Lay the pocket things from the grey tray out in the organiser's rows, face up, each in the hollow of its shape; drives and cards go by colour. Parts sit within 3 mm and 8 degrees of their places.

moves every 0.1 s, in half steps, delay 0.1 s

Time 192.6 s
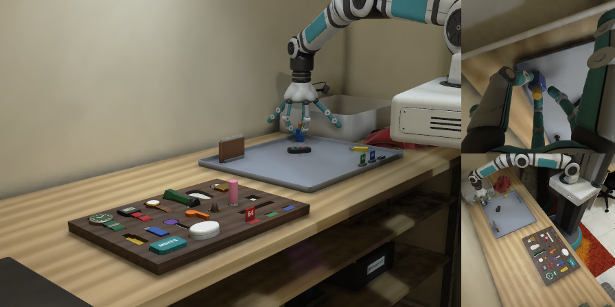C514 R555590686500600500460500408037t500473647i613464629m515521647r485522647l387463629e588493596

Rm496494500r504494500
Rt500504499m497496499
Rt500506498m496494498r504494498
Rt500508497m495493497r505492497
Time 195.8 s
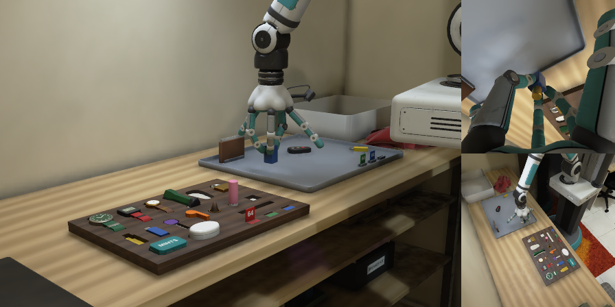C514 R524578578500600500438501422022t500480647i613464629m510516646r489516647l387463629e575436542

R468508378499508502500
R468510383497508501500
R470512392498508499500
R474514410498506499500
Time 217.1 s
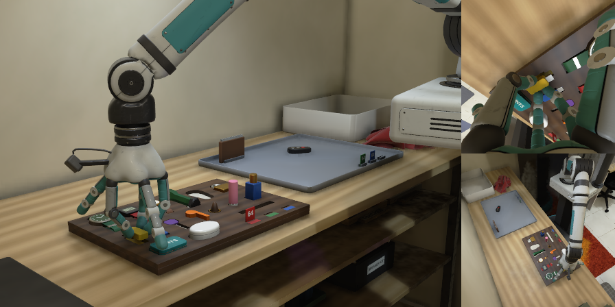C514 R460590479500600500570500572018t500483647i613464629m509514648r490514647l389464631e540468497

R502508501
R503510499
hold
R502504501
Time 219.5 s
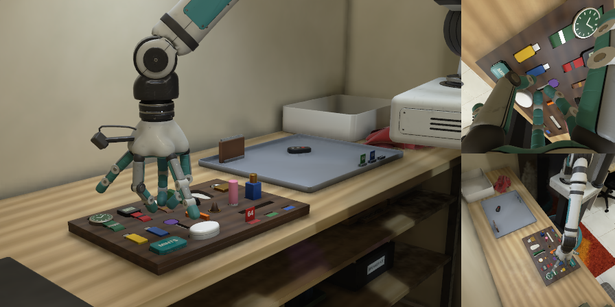C514 R471581491500600500558500581019t500483647i613464629m511514647r490514647l390464632e547456502

R588476591500470500500t500500501m499500500l496499496
R590480592500470500500t500498502i501500499l496499496
R590484594503470499500r500501500
R590488594503470499500
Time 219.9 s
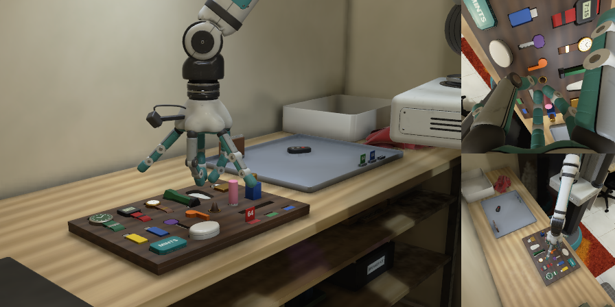C514 R490575510499600499539501592016t500484647i612463629m509513646r490513647l390464631e560442512

R590490594501470498500l498499498
R590492594501468498500
R590494592501468498500l496499496
R592498592500470500500l497499497
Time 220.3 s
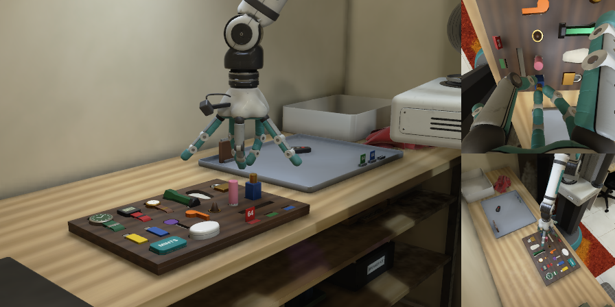C514 R509573531500600500516500599016t500484647i611464631m509513646r491513647l390464631e571433520

R590500594502470501500
R590500594503468499500l497499497
R590502594503468499500
R592504594501468498500
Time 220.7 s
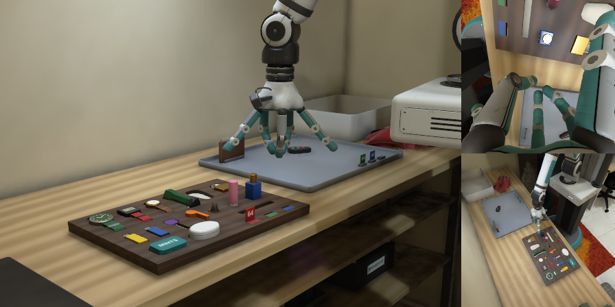C514 R528573550499600500493500600016t500484647i611464631m509513646r491513647l389464631e582429527

R589504596501468498500
R589506596503470499500
R590508594503470499500
R592510594503468499500
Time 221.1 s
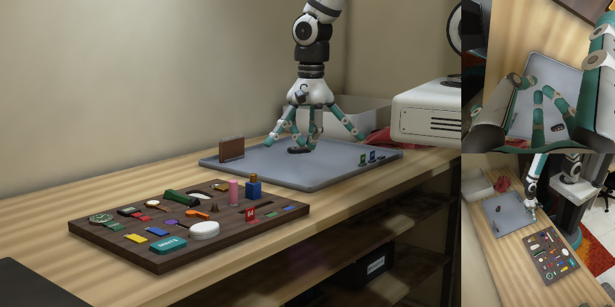C514 R548573570500600499471500596016t500484647i611464631m509513646r491513647l388464630e590427534

R589512596503468499500
R589514596501470498500
R589518596501470498500
R586522593503470499500
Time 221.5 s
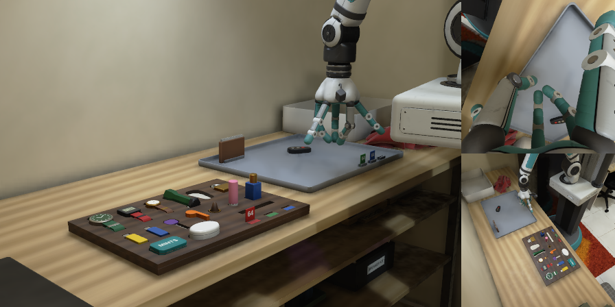C514 R564575588499600499452500588016t500484647i611464631m509513646r491513647l388464630e596428544

R581524589503470499500
R572526578501474498500
R560530563501480498500
R540530544503486499500
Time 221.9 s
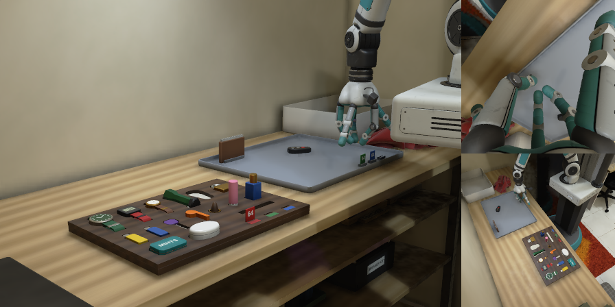C514 R583581608500600499433500574016t500484647i611464631m509513646r491513647l388464630e601433556

R522528524503492499500
R510522509
hold
hold
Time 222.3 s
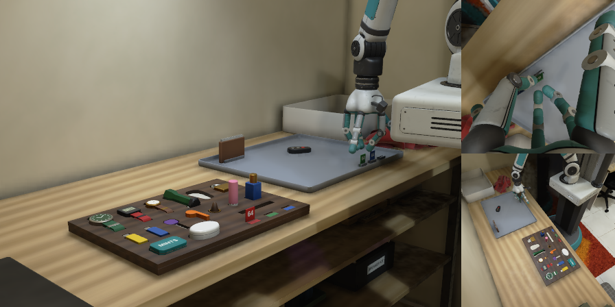C514 R588586612500600500429500571016t500484647i611464631m509513646r491513647l388464630e603437563

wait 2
R500502500
hold
R503506499
R503510499500498500500
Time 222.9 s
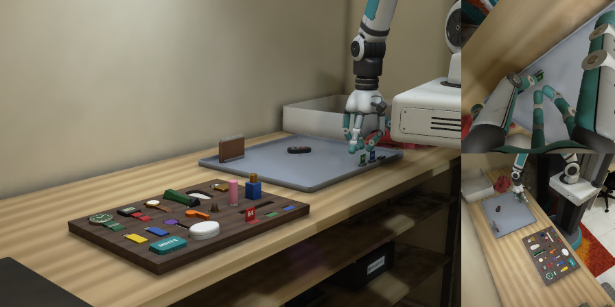C514 R588586613500600500429500571016t500484647i611464631m509513646r491513647l388464630e602437563

R501514498
R500514500
R500512500
R502512501
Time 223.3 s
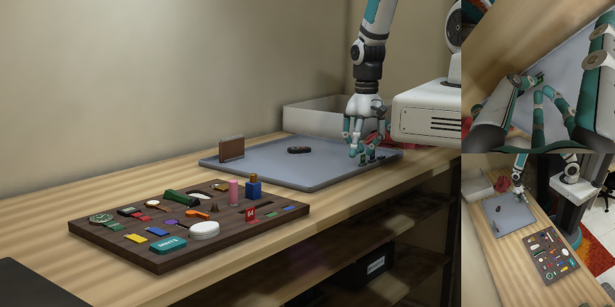C514 R588589613500600500429500570016t500484647i611464631m509513646r491513647l388464630e602438565

R503512499
R501512498
R501512498
R500512500
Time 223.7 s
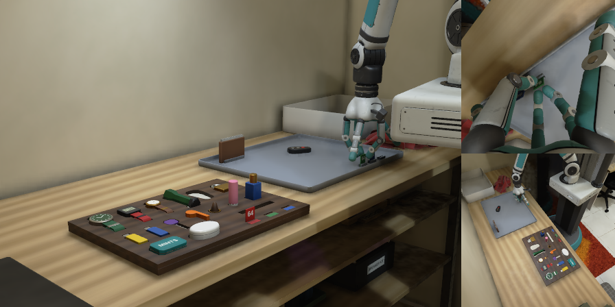C514 R588591612500600500429500570016t500484647i611464631m509513646r491513647l388464630e601439566

R502508501
hold
hold
hold
R501502498
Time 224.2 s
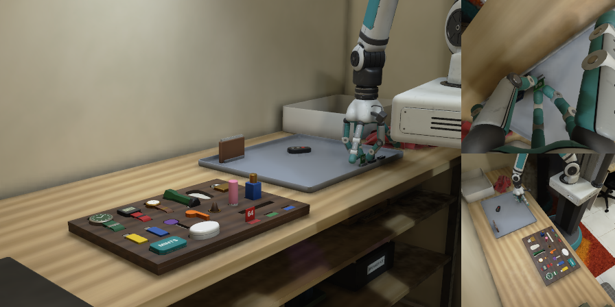C514 R588592613500600500429500570016t500484647i611464631m509513646r491513647l388464630e601440568

hold
R499504496
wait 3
Rt500504500m499497500r502497500l499500499
Rt500506500m498496500r503496500
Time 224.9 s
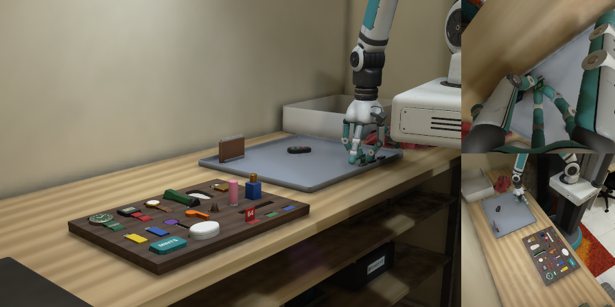C514 R588592612500600500429500570016t500484647i611464631m509513646r491513647l388464630e601441568

Rr503496500
Rt500506500m497496500r503495500
Rt500506500m497496500r503495500l498499498
Rt500506500m496496500r504495500
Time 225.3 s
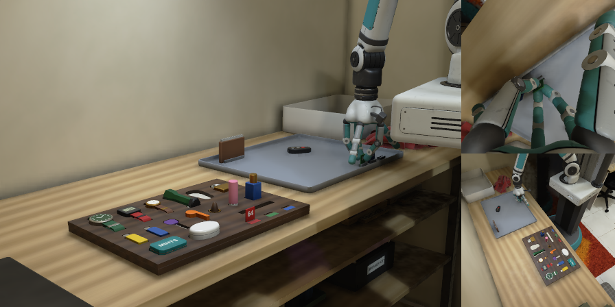C514 R588592612500600500429500570007t500490647i611464631m508510647r493509647l389464631e601441568

Rt500501499m495495501r505494501
Rt500504497i501500499m497497497r503496497l499500499
R501502498t500505496i498501501r504496495l502501502
Ri497501503m497497495l504501504
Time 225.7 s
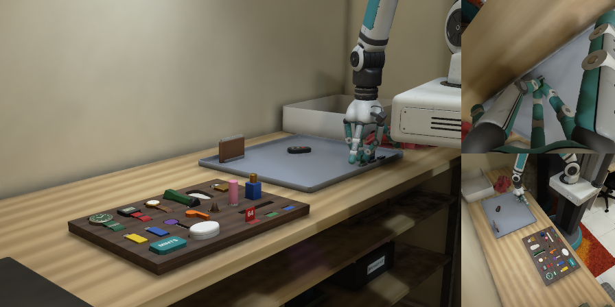C514 R588592612500600500429500570002t500492648i611464631m507507649r494507650l388464630e601440568

Ri497501503r503497496l504501504
Rt500504498l504501503
Ri499500501
hold
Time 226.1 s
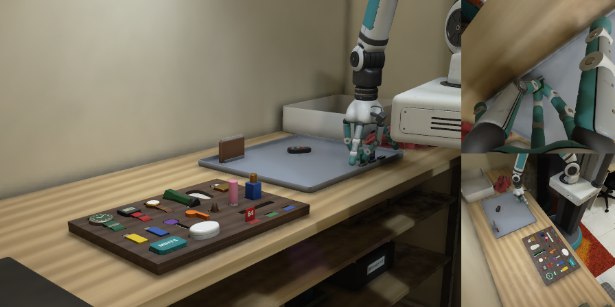C514 R588592612500600500429500570002t500494646i607466635m507508647r494508648l393465635e601440568

hold
R500498500
R501496498m496496497r502497498l497499498
R501492498
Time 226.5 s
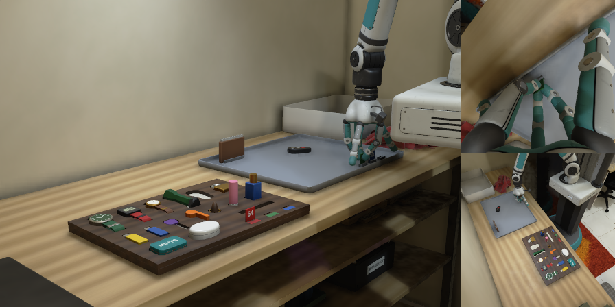C514 R587592612500600500429500570002t500494646i606466636m507508647r494508648l398467638e601440567

R501486498
R497478495
R492472485
R477470461
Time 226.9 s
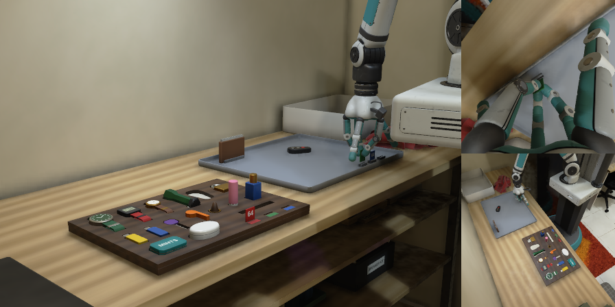C514 R587589612500600500429500570003t500494646i606466636m506509647r493508648l396466637e601438565

R459470437
R445476415m495495496
R436480404
R434486399
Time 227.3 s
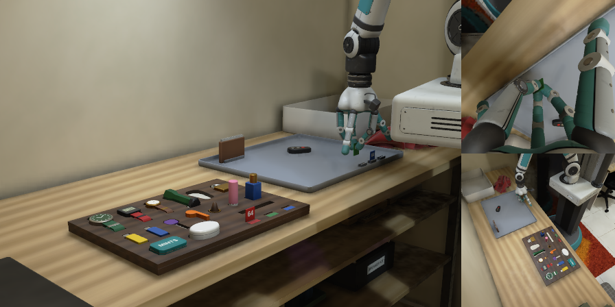C514 R579582600500600500429500570003t500494646i606466636m506509647r493508648l396466637e599432554

R432490396m496496497r504495497
R432494396
R432494396
R432498396m497496498
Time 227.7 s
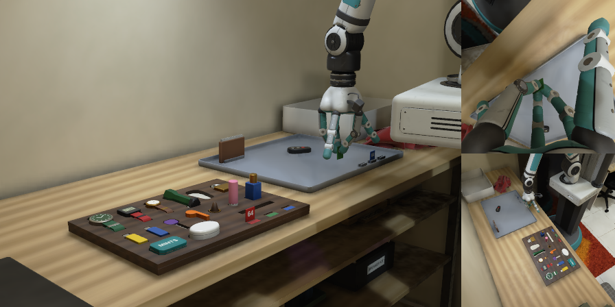C514 R564579578501600501429500570002t500494646i606466636m506508647r493508648l396466637e594428541

R430500396
R430502396500502500500
R430504396503502497500
R430506396504500495500
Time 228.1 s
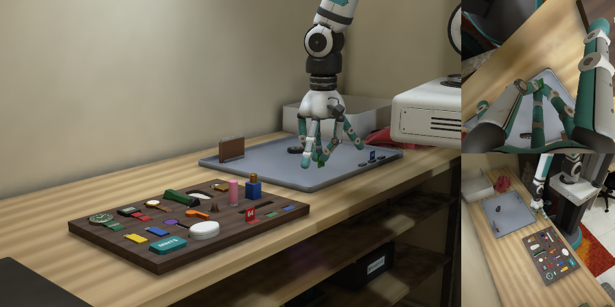C514 R549579556501600502429500571002t500494646i606466636m506508647r493508648l395466637e588427531

R430506396504500495500
R430508396504500495500
R430510398504500495500
R434514403504500495500
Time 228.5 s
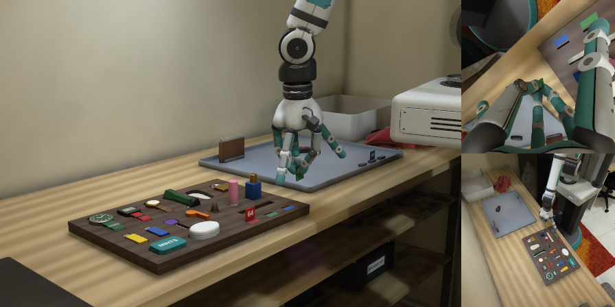C514 R534580533506600506429500571002t500494646i606466636m506508647r493508648l395466637e579429521

R440516412504500495500
R450516425504500495500
R460516441504500495500
R474518462
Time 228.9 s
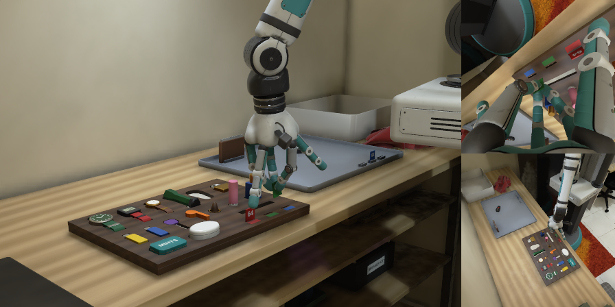C514 R521582515511599510429500571002t500494646i606466636m506508647r493508648l395466637e568435511

R488518479
R496512492
hold
hold
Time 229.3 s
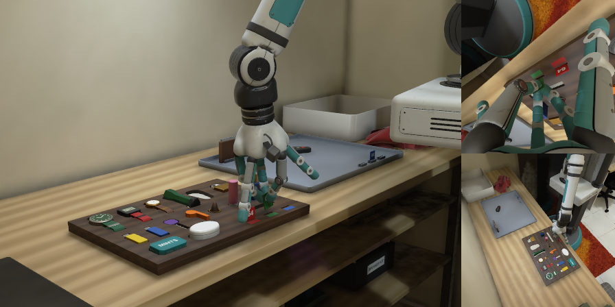C514 R517585509512599511429501571002t500494646i606466636m506508647r493508648l395466637e564439508

hold
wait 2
R505500504
hold
Rt500503499m496496497
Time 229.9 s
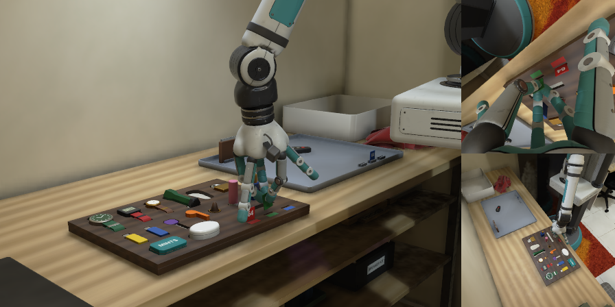C514 R517585509512599511429501571002t500494646i606466636m506508647r493508648l395466637e564438508

hold
hold
R502502501501500503500m497496497
R503502499503500505500
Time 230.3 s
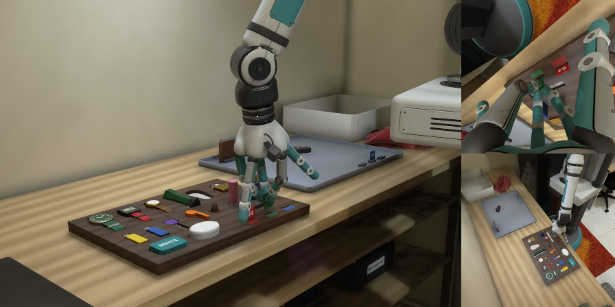C514 R518585509512599511429501571002t500493647i606466636m506508647r493508648l395466637e564438508

R503502499503500505500
R502506501
R502510501
R502512501
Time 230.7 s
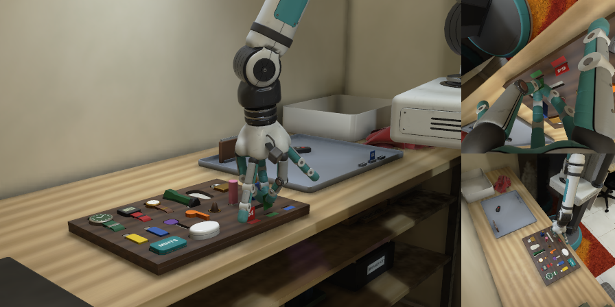C514 R518586509509599512429498571002t500493647i606466636m507508647r493508648l395466637e564438508

R502512501
R502510501
hold
R501504498
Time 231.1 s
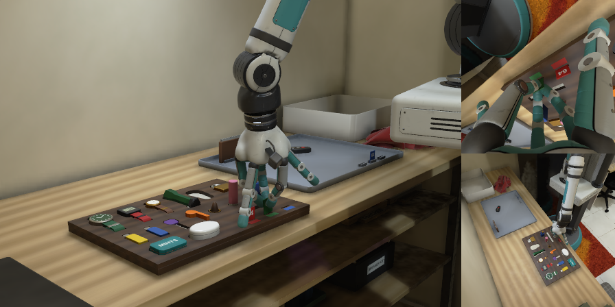C514 R518588509509599512429498571002t500493647i606466636m507508647r493508648l395466637e563439508

R501504498498500506500
R503506503493500510500
R508506507486500512500
R510510507483500513500
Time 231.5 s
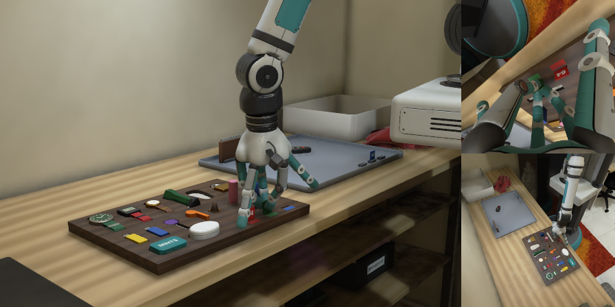C514 R517589509506599510429497571002t500493647i606466636m507508647r493508648l395466637e563439508

R507508504488500513500
R503504503
hold
hold
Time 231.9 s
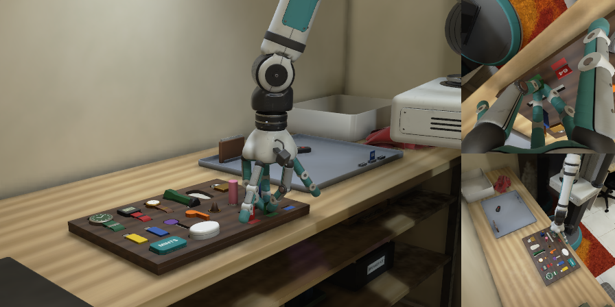C514 R518590510498600502430497571002t500493647i606466636m507508647r493508648l395466637e565438511

Rt500502499m498498499r503497498
Rt500501499m499499499r501499499
Rt500499500m500501500r500501500
hold
Rt500499500m501501500r499501500
Rt500499500
Rt500497500m502502500r498502500
Rt500492500i502499498m503505500r497505500l497499498
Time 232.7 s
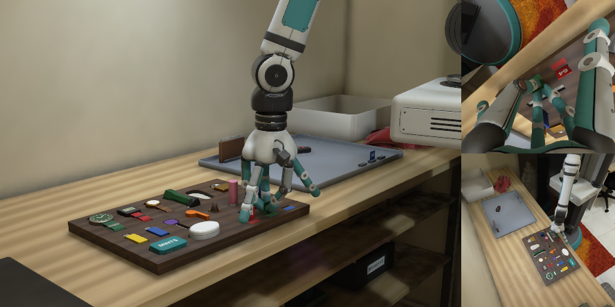C514 R518590510498600502430498571006t500491647i606466636m508509647r492509648l395466637e565438511

Ri505498496r498504499l495498495
Rt500495499m501503499
Ri507498494m500500499l494498495
Ri504499497m499499500
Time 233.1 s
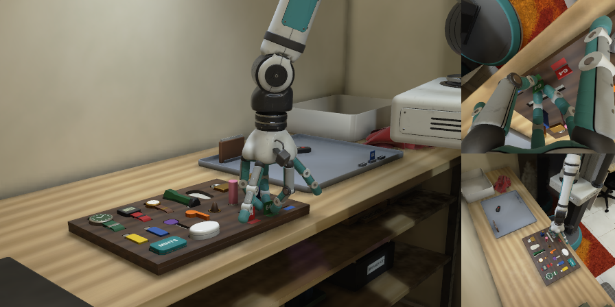C514 R518590510498600502430498571017t500484647i608465634m510514646r490513647l392465633e565438511

Ri504499496l497499497
Rl499500499
hold
hold
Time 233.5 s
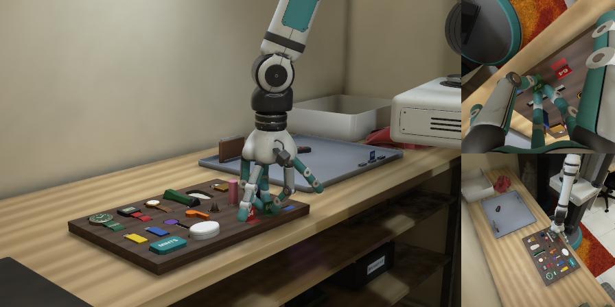C514 R518590510498600502430498571017t500484646i612464630m509513647r490513647l388464630e565438511

R508486507
R513472517
R530468539
R545474563500498500500
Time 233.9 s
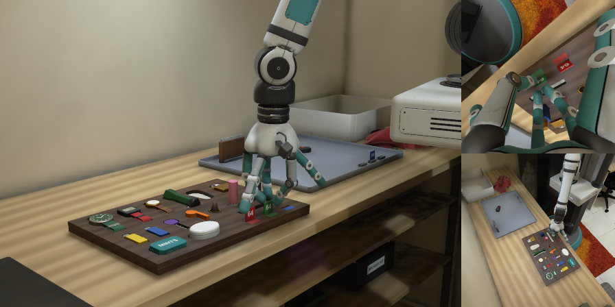C514 R520586512498600502430497571016t500484646i612463629m509513647r490513647l388464629e568435512

R560478582
R566480595
R569484598499500497500
R571488600
